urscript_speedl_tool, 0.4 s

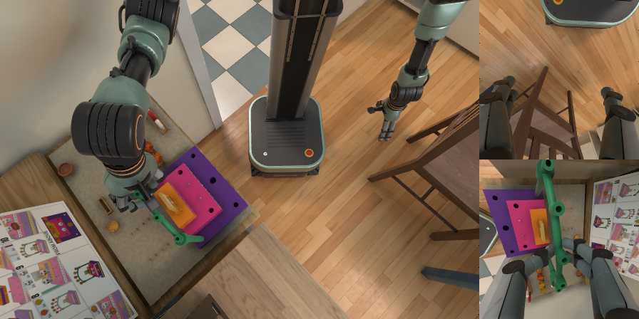R -237 515 88, -22 95 -20, -72 -30 -62, 6, tips 0 -13 145, 12 11 146, -12 11 145. L 503 968 456, 12 99 4, 1 -4 100, 126, tips 0 75 145, 12 -74 147, -12 -74 147. Base. Camera 1592, -6 95 30, 100 7 0

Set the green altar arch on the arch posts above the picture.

speedl(in_tool([0.000, -0.002, 0.008, 0.00, 0.00, 0.00]), a=5) # right
rq_move(255) # right
set_thumb([0.000, 0.000, 0.000]) # right
set_index([0.000, 0.000, 0.000]) # right
set_middle([0.000, 0.000, 0.000]) # right
speedl(in_tool([0.000, 0.000, 0.000, 0.00, 0.00, 0.00]), a=5) # left
rq_move(0) # left
set_thumb([0.000, 0.000, 0.000]) # left
set_index([0.000, 0.000, 0.000]) # left
set_middle([0.000, 0.000, 0.000]) # left
set_base([0.000, 0.000, 0.000])
